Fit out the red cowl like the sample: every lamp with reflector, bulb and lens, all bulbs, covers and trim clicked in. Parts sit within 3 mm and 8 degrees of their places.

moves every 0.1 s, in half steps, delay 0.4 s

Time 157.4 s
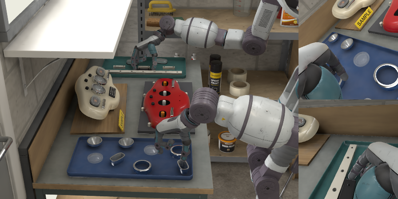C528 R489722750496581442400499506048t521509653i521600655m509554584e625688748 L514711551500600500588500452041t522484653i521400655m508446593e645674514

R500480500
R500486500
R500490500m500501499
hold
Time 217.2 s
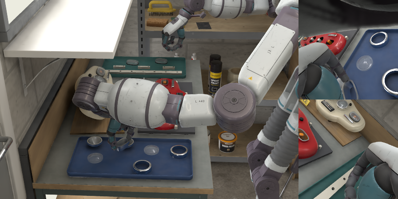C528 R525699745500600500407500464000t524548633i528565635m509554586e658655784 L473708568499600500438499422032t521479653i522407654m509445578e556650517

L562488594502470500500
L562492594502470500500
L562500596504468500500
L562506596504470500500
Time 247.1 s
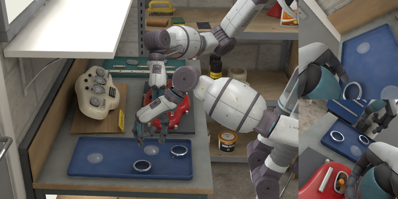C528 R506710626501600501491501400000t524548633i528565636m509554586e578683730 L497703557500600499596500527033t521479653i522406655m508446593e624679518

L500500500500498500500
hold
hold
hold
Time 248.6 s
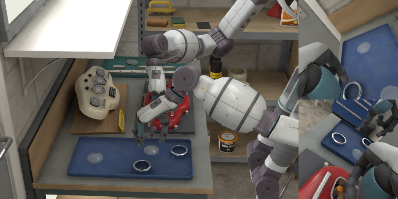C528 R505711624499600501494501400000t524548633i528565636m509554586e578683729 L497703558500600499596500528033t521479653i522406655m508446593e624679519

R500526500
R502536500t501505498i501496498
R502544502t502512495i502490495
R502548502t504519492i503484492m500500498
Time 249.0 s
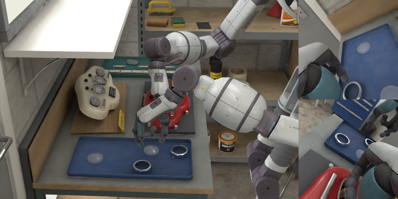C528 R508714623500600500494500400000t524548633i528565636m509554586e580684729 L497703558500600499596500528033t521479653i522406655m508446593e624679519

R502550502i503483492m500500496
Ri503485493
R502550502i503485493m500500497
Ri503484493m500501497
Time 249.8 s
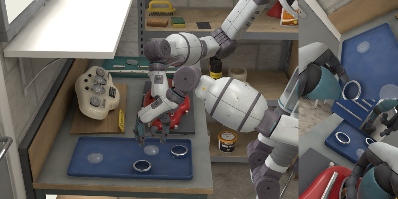C528 R508716622500600499494499400000t523548630i529563631m509555581e581684728 L498703558500600499596500528033t521479653i522406655m508446593e624679519

R500508502t504519492
R500494502i503484491
R490482505t504519490
R479472509500500502500i503485490
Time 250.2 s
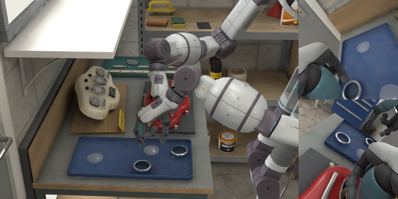C528 R508716622500600499494499400000t523548630i529563632m509556579e580684728 L498703558500600499596500528033t521479653i522406655m508446593e624679519

R484478507t504517491i503487491
Rm500500501
Ri503486491
hold
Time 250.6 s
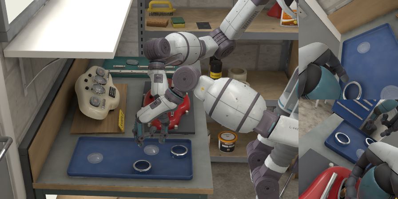C528 R507713623500600500494500400000t523549632i529563634m509556579e578683729 L497703558500600499596500528033t521479653i522406655m508446593e624679518

R500500500 L500500500
R500500502t504514492i503489492
R501498514t503510494i502492495m500501497
R504496530t502507496i502495497
R507494553t502504497i501498498m500501497
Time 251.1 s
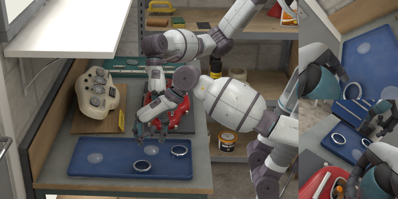C528 R505711624500600500494500400000t523550632i528563634m509556579e577682729 L497702558500600499596500528033t521479653i522406655m508446593e624679519

R507494571t500499499i498502500m500501497
R507502579t500498500i498503501m500499501
R507510575i499502501m500498505
R506514557m500498507
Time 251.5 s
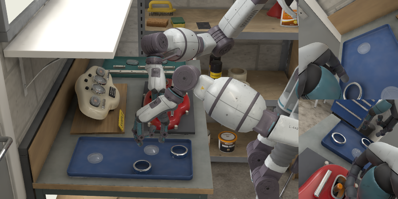C528 R505710627500600500494500400000t523550632i531563634m509557577e578682732 L497702558500600499596500528033t521479653i522406655m508446593e624679519

R504512536t501504498i501497498m500499506
R501508518t502508496i502492496m500500503
Rt502509495i501492495m500500499
R500502500t501504498i500496498m500500496
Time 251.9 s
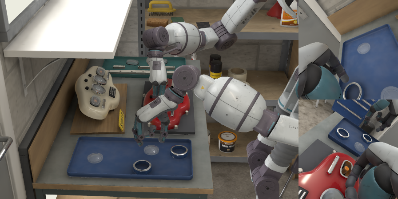C528 R507710642500600500494500400000t523548632i529566635m509556578e584679743 L497702558500600499596500528033t521479653i522406655m508446593e624679519

Rt500499501i498502501
Rt500498501m500501498
Rt500498501i499502501m500500502
R500502500m500500504
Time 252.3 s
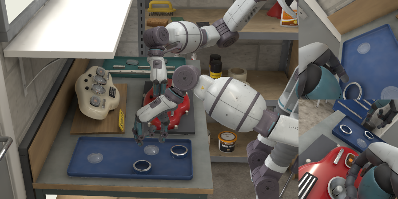C528 R507711647500600500494500400000t524550631i530564633m509555582e586679747 L497702558500600499596500528033t521479653i522406655m508446593e624679519

Rt501503498i501497498m500499504
Rt502508496i502492496m500500501
Rt502509496i501492495m500500498
Rt501503499i500497499m500500496
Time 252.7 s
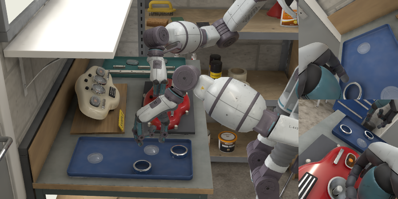C528 R507711647500600500494500400000t523548632i529566635m509555580e586679747 L497702558500600499596500528033t521479653i522406655m508446593e624679519

Rt500498501i498502501
R506506498m500501499
R518512495t500498501m500500502
R522516493m500500504
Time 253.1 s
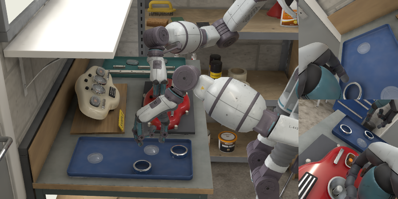C528 R507711647500600500494500400000t524550631i531564634m509555582e586679747 L497702558500600499596500528033t521479653i522406655m508446593e624679519

R514514497t501507497i501494497m500499504
R502516500t503514492i503487492m500500502
R498524500t503517490i503484489m500500499
R500530500t503512493i504489492m500500496
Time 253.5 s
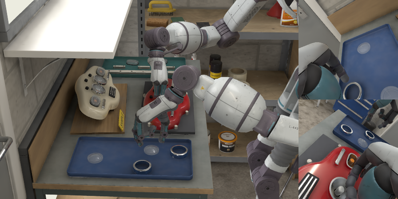C528 R509712646500600500494500400000t523548632i529566635m509555580e587679747 L497703558500600499596500528033t521479653i522406655m508446593e624679519

R500536502t503513494i504488494
R500544504t504516493i504485492m500500497
R500548502t503515494m500501498
R500550504t503513496i503487495m500501499
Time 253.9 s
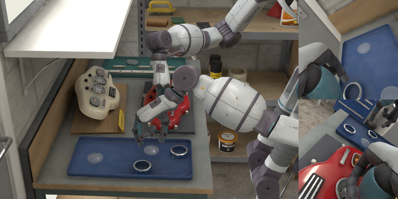C528 R510715646500600500494500400000t523550630i528564633m509555583e589680747 L497702558500600499596500528033t521479653i522406655m508446593e624679519

Rt502511498i502489497m500501501
Rt502509500i502491499m500500503
Rt502506501i501494500m500499504
Rt501504502i499497502m500499504
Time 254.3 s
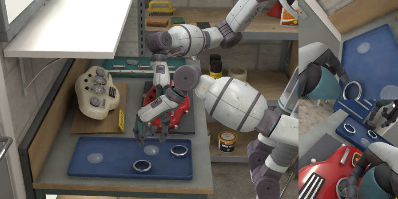C528 R510716645499600499494499400000t523549629i529564631m509555579e589680747 L498702558500600499596500528033t521479653i522406655m508446593e624679519

Rt501505502m500499504
R500538504t502506502i499496502
R500526504
R498512504t503507501i500495500e508506497
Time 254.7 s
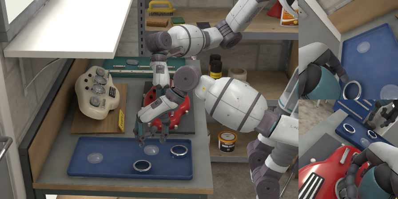C528 R510716645500600499494499400000t524549629i532562631m509555581e589680747 L498703558500600499596500528033t521479653i522406655m508446593e624679519

R498498504
R490486505t503508499i501494498
R478476507t503508498i501493497
R480478505t503508497i501492496m500500499
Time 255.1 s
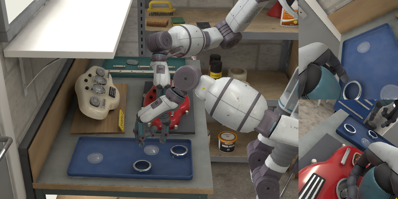C528 R511716645500600500494500400000t522549629i529563632m509554585e589680747 L498703558500600499596500528033t521479653i522406655m508446593e624679519

Rt503509496
Ri502491495
Rt503510495
R500500502i502490494m500501499 L500500500
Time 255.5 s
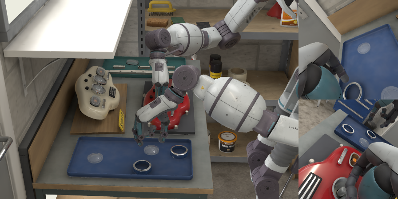C528 R508713647500600500494500400000t523550632i528564635m509554585e587680747 L497702558500600499596500528033t521479653i522406655m508446593e623679518

R501496518t503508496i501492495m500501497
R503492540t502504498i500496497m500500496
R505496569t501499500i499500500m500500496
R508500589t501498500i499501500m500501498
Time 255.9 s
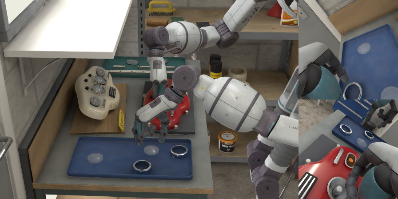C528 R507711647500600500494500400000t523551632i529564635m509554584e586679746 L497702558500600499596500528033t521479653i522406655m508446593e623679518

R507506581m500500501
R504510558i500501500m500500503
R502510528m500499504
R501506510i500500499
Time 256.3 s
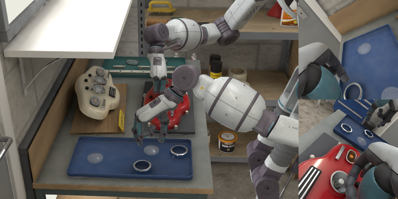C528 R508710654500600500494500400000t523550632i529564635m509555580e588677752 L497702557500600499596500528033t521479653i522406655m508446593e623679518

Rt501504499i500496498m500500502
Rt502508497i501492496m500501500
Rm500500497
R510508497t501503499i501498499m500500496
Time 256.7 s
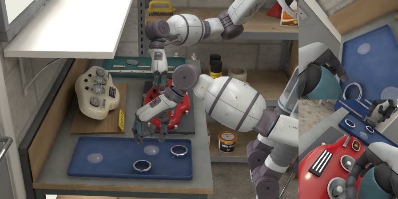C528 R509711667500600500494500400000t523548632i529566635m509555583e594673761 L497702558500600499596500528033t521479653i522406655m508446593e623679518

R520516493t500499500i499501500
R518518493t500498500i499501500m500500499
R508516497m500500502
R500520500m500500503
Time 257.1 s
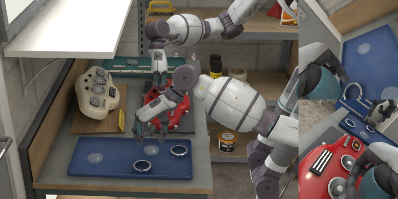C528 R509711667500600500494500400000t524550632i529564635m509555582e594673761 L497702558500600499596500528033t521479653i522406655m508446593e623679518

R500528500t501507497i501494497m500500504
R500532500t502511495i502491496m500501500
R502540502t503515493i503488493m500500498
R502544502t504518492i502485492m500500497
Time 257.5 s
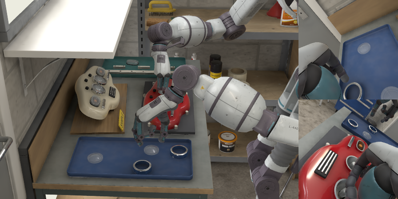C528 R512714666500600500494500400000t523548632i528565635m509555582e596674761 L497702558500600499596500528033t521479653i522406655m508446593e623679518

R502548502m500500497
R498550502
Rt505519493m500501498
R494504500500500500500 L494504500
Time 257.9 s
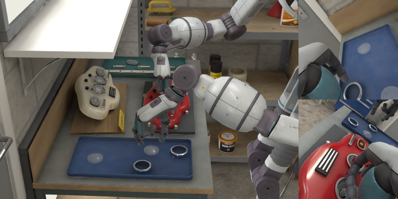C528 R511716666499600500494500400000t523549630i530562631m509555583e597674760 L498702558500600499596500528033t521479653i522406655m508446593e623679519

Ri503485493
Rt505519492
Ri503484491
hold
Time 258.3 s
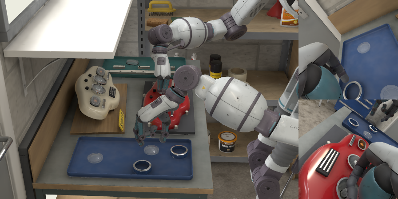C528 R512716666499600499494499400000t522548629i529563631m509556579e597675760 L498702558500600499596500528033t521479653i522406655m508446593e624679519

Ri503484490
R500508502t505518490
R500506502t505517490i503485490
R500504502t505516490i504486490
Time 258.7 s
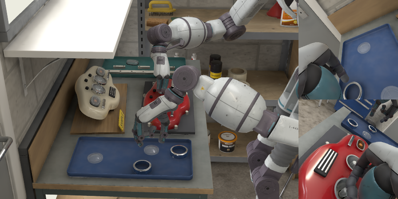C528 R511715666499600499494499400000t522550632i528563633m509556579e596675761 L497703557500600499596500528033t521479653i522406655m508446593e624679518

R500502502
R500502500t505514491i504488491m500500498
Rt504509493i503493494m500501497
R502502500t503505496i503496497m500501497
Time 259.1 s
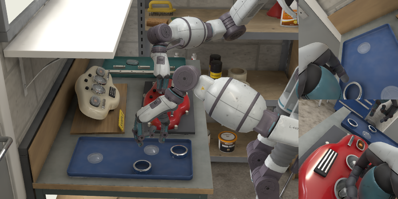C528 R511715666499600499494499400000t522550632i529563634m509556579e597675761 L497703557500600499596500528033t521479653i522406655m508446593e624679518

R502496500t501500499i500501500m500501497
R500490500t500495501i496506503m500501497
R492484505i497506503m500499503
R483482509502500498500i499503502m500498506
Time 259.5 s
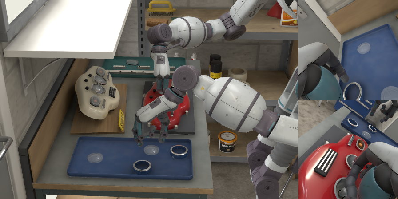C528 R511715666499600499494499400000t523551631i532562632m509557576e597674761 L497702558500600499596500528033t521479653i522406655m508446593e624679518

R485486509t501506497i501494497m500498508
Rt503514493i502486491
Rt503519491i502483489m500500501
Rt502513494i503489493m500500497
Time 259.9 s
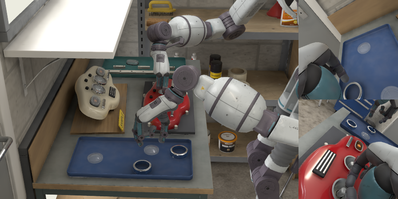C528 R510712667499600500494500400000t523546632i529568635m509556578e595673761 L497702558500600499596500528033t521479653i522406655m508446593e624679518

Rt502508496i503493496
R501498512t501503498i502497498m500500497
R502496528t501498500i501501500m500501497
R501492550t500495501i498504502m500501497
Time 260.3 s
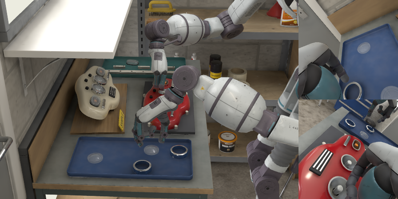C528 R509711668500600500494500400000t523550630i528564633m509555582e594673761 L497703558500600499596500528033t521479653i522406655m508446593e624679519

R502494568t500496502m500500501
R503498578t500499501i499501501m500499505
R503506576t501506498i500495497m500499506
R504510558t500497501i498503501m500499514
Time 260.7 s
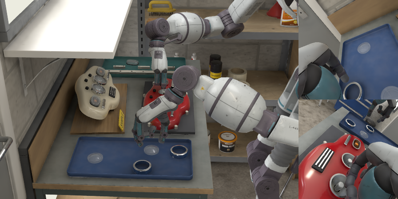C528 R509710673500600500494500400000t523548630i530566634m509556577e596671765 L497703557500600499596500528033t521479653i522406655m508446593e624679518

R501510540t500499502i499502502
R501508520t500499502
Rt500502501i500499501
Rt500503500
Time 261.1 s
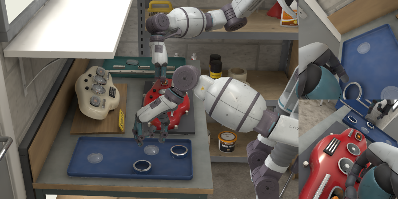C528 R510710687500600500494500400000t524549631i530565633m509555582e600667772 L497703558500600499596500528033t521479653i522406655m508446593e624679519

Rt500499500i499500499
Rt501504497i501495496m500500498
R510506497t502511494i502488493m500499496
R520514495502500500500t503517490i503483489
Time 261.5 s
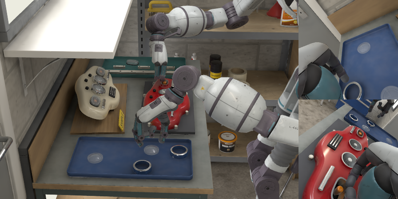C528 R510711691500600500494500400000t524548633i528568636m509554593e602665774 L497703557500600499596500528033t521479653i522406655m508446593e624679519

R518516495t502514492i501487492m500500496
R508512499t502508495i501492495m500500496
R500518500t502503498i501497498m500500496
R500528500t500499500i498501500m500500496
R500530500t500496501i496505502m500500496
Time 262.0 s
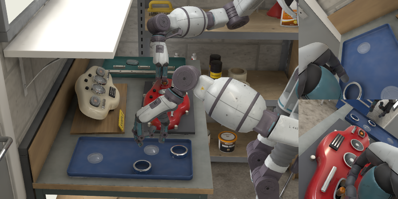C528 R512713690500600501494501400000t524551631i530564633m509554589e604665775 L497703558500600499596500528033t521479653i522406655m508446593e624679519

R502538500t501503499i499498499m500500497
R500542502t503511496i501490496m500501498
R500546502t503516494i502486494m500502498
R500546504t504516495
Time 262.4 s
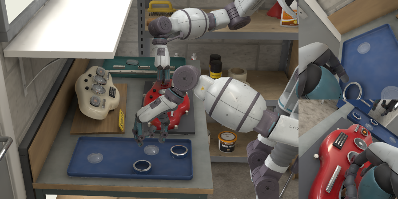C528 R512715690500600501494501400000t524550630i531564632m509554584e605666774 L497702557500600499596500528033t521479653i522406655m508446593e624679519

Rt504514496i503488495
Rt504512498i502490497
Rt503510500i501492499
Rt503508501i501494500m500499502
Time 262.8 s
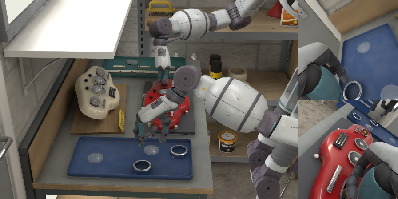C528 R513716689499600499494499400000t523549628i529564631m509555581e605666774 L498703557500600499596500528033t521479653i522406655m508446593e624679519

R500534504t502505502i500496501m500499503
R500522504t502502503i500499503m500499504
R500508502t502501503m500500504
R498494502m500500504
R488482505t502502502
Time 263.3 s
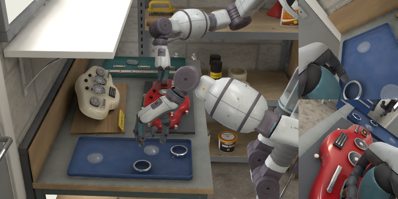C528 R513716689499600499494499400000t523550628i529564631m509555581e605666774 L498703557500600499596500528033t521479653i522406655m508446593e624679519

R480474507t502503500i500498499
R484478505t502505499i501496498
R494492502t502505498
Rt502506498i501495498m500500499
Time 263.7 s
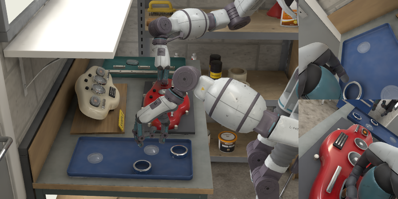C528 R513715690500600501494501400000t523549631i528564634m509555586e604666775 L497703557500600499596500528033t521479653i522406655m508446593e624679518

R500502500498500500500t502506497i501494497
Rt502507497
Rt501504499i500496498m500500496
R500496500t501501499i500499499m500500497 L500500500
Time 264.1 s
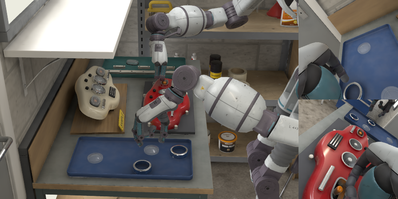C528 R510711691500600501494501400000t523550632i529565635m509555587e602665775 L497702557500600499596500528033t521479653i522406655m508446593e624679518

R500486500t500492502i499508500m500500501
R500478500t501482501i498520500m500500507
R500476500t500479501i497523501m500501508
R500480500t500484501i497516500m500500506
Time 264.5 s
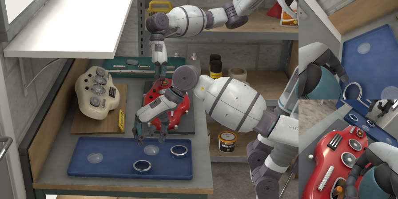C528 R509711691500600500494500400000t523550632i529564635m509555585e602665775 L497702558500600499596500528033t521479653i522406655m508446593e624679518

Rt500493500
hold
hold
Ri500499500
